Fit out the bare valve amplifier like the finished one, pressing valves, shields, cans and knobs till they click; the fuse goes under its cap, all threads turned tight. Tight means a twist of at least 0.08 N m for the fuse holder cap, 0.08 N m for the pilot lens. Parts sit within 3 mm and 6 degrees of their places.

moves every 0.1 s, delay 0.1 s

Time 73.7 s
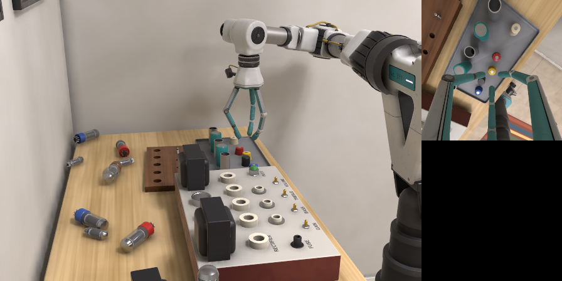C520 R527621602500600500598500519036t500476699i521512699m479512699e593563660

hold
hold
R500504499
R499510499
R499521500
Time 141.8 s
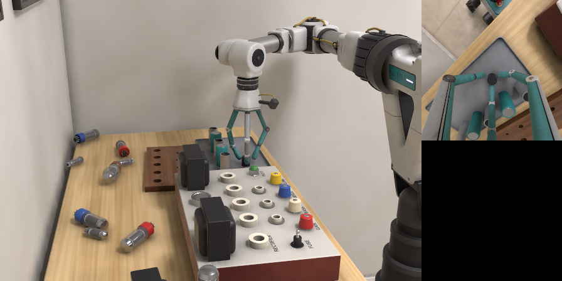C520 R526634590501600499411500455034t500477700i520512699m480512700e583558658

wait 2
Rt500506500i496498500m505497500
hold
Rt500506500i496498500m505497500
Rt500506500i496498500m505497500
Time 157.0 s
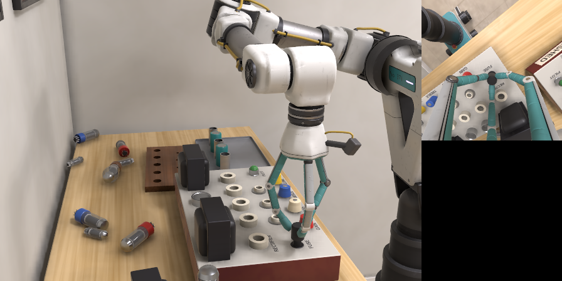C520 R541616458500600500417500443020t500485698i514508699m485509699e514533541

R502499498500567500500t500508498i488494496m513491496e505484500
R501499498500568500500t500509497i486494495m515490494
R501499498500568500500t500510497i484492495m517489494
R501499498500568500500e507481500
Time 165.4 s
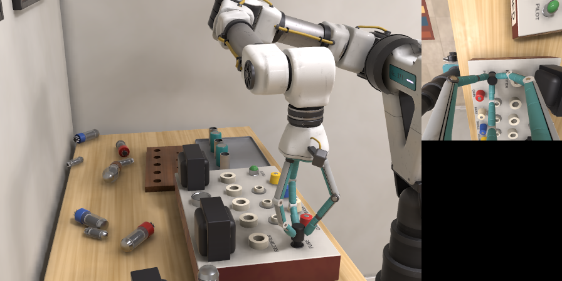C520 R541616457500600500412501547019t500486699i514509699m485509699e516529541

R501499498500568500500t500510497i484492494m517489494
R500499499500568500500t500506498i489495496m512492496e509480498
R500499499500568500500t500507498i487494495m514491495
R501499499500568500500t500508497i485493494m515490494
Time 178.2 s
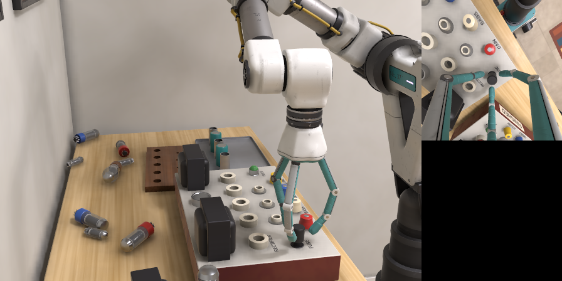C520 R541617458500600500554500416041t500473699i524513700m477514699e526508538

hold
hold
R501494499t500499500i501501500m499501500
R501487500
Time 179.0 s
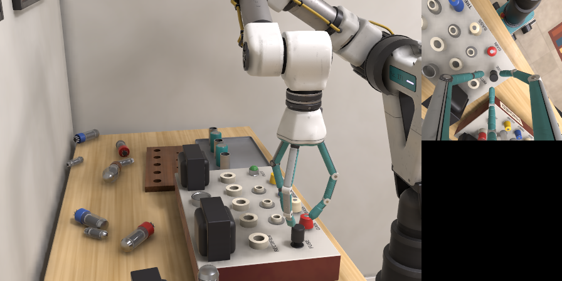C520 R540608461500600500554500416044t500472699i525514700m476514700e526506542

R484482567500498500500
R483488573
R483493575501498500500
R483495575501498500500
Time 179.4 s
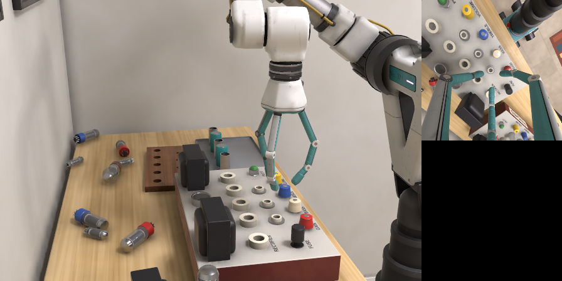C520 R534602484500600499556500417044t500471699i525514700m475514700e526502565

R483497574501497500500
R483499574
R484501573501498500500
R484502573501498500500e526520574
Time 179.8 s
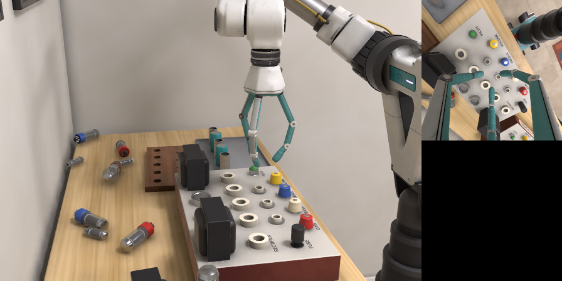C520 R528601510500600499558499419044t500471699i525514700m475514700e529506594

R483503573501498500500
R483504573501498500500
R483506574502498500500
R483507574502498500500e540535560
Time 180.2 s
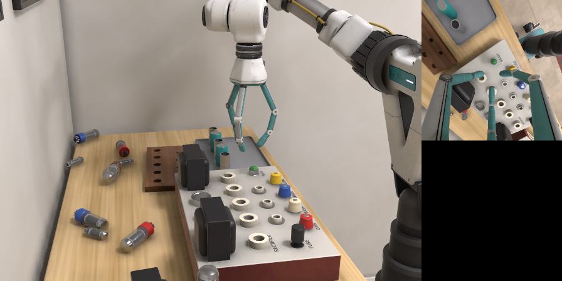C520 R521603536500600499560499420044t500471699i525514700m475514700e539514620

R484508573501498500500e544535555
R484510573501498501500
R484513572501498501500e543547545
R484516571501498500500e541550539
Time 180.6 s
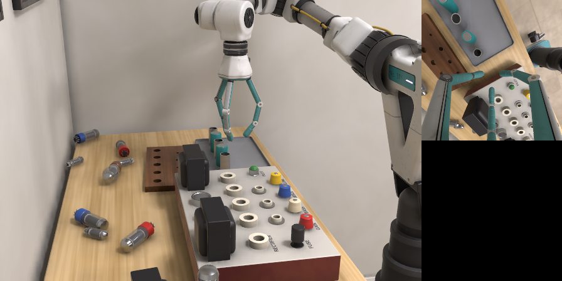C520 R515606562500600499562499422044t500471699i525514700m475514700e554526640

R484520568501498500500e539544531
R486524562502498500500
R491524545
R495521527
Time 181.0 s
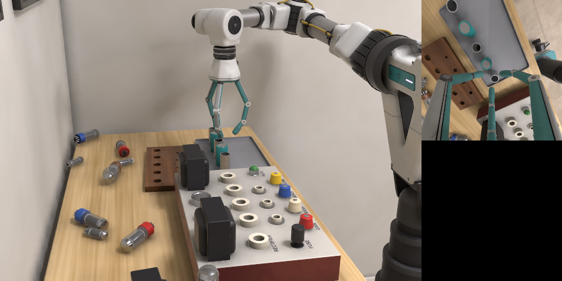C520 R509614586500600499564499423044t500471699i525514700m475514700e568542652

R498513511
R499505503
hold
hold
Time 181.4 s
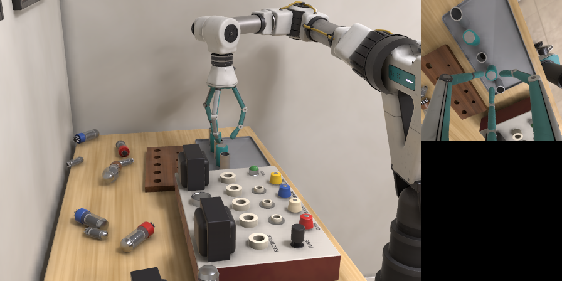C520 R508618591500600500564500423044t500471699i525514700m475514700e571546653

hold
hold
hold
R501498498
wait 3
R501504500
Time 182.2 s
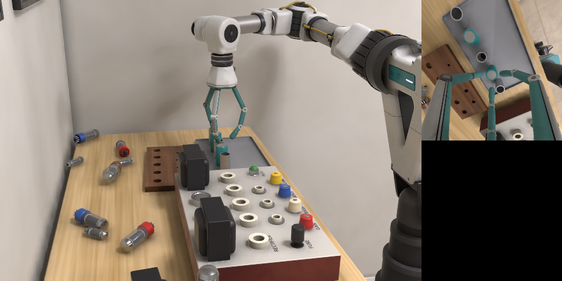C520 R508618591500600500564500423044t500471699i525514700m475514700e571546653

R501510500499500500500
R501517500
R500521500e501511502
R500519500
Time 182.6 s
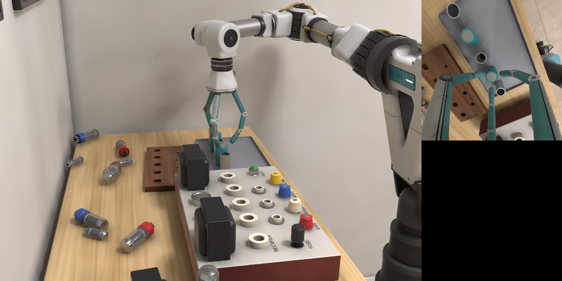C520 R508622591500600499564500423044t500471699i525514700m475514700e571547654

R501514499
R501507499
hold
hold
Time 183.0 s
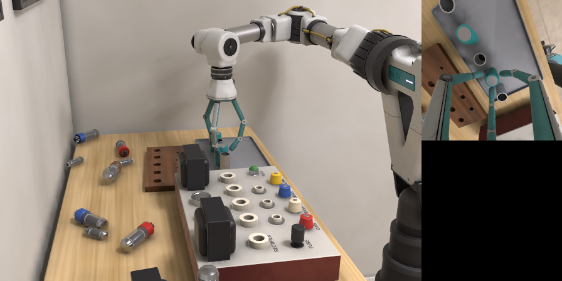C520 R508627591500600499564499423044t500471699i525514700m475514700e571549654

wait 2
Rt500504500i495498500m504498500
hold
Rt500504500i496497500m504498500
Rt500504500i496497500m504497500
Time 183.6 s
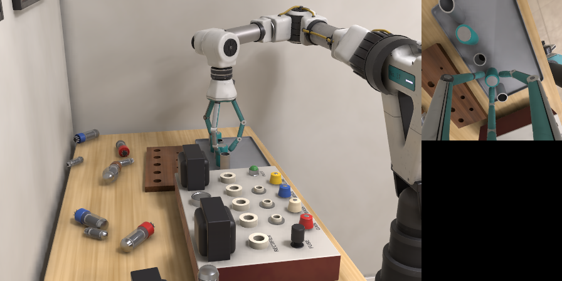C520 R508628591500600499564500423037t500475699i521513700m478513700e571549654

Rt500504500i496497500m504497500
Rt500504500i499500500m504497500
Rt500503499i495497498m504498498
Rt500508498i488493496m511494496
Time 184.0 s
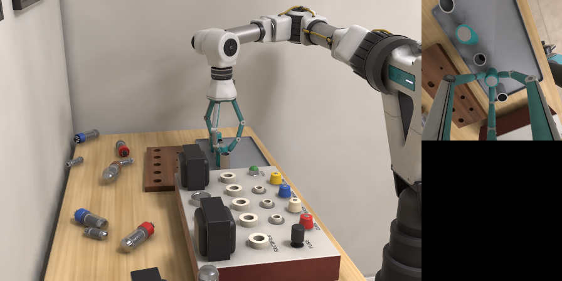C520 R508627591500600499564500423032t500477700i520511700m481511700e571549654

Rt500509497i486491495m512493495
Ri487492496m512493496
R501496499
R501491499
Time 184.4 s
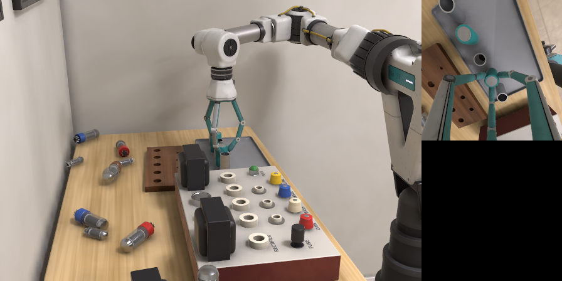C520 R508628591500600499564500423030t500478699i519511699m482511699e571549654

R501479497
R501465495
R500453486
R499448473t500510497i485492495m513492496
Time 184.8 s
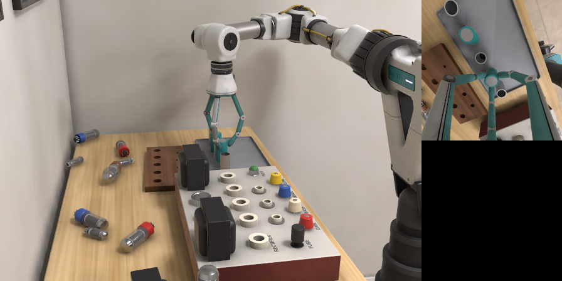C520 R508622591500600499564500423030t500478699i519511699m482511699e571548654

R498450459t500512496i484491494m515491495
R497455448501501500500t500513496i482490493m517490494e465465476
R496462442e462464471
R496467439e462464467
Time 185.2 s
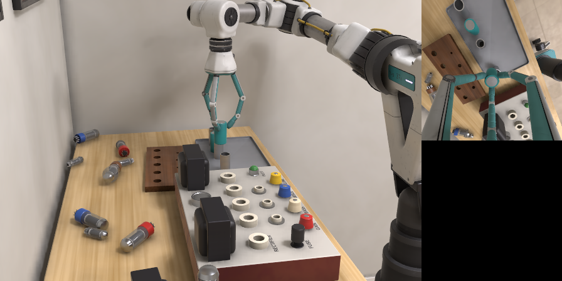C520 R507605579500600500564500423030t500479699i518511699m482511699e562539648

R496472437500501500500i483489494e462467463
R496475435e463470460
R496479433e463473456
R496482433499501500500e465477454
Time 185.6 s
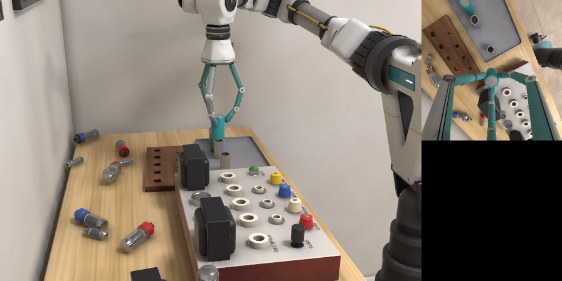C520 R505595557500600501563501422029t500479699i518511699m482511699e548525634

R496484432499501500500e467478450
R496487432e470480449
R495490432500501500500e471483446
R495493432e473487444
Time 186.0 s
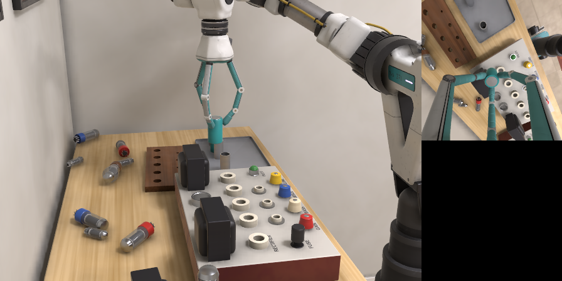C520 R503590537500600501562500422029t500479699i518511699m482511699e535516616

R495497432e475491443
R496501431499501500500e478494442
R496506432
R496512433499501501500
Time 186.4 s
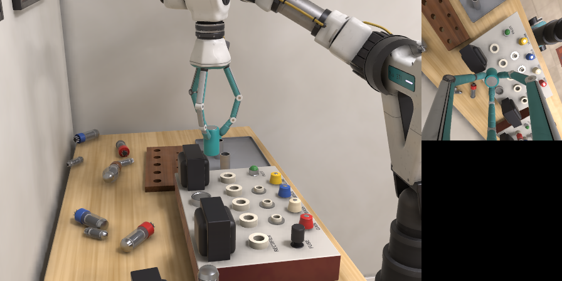C520 R501588510501600501562500421029t500479699i518511699m482511699e526512595

R496521438499501501500
R497531447
R498535461
R499531478
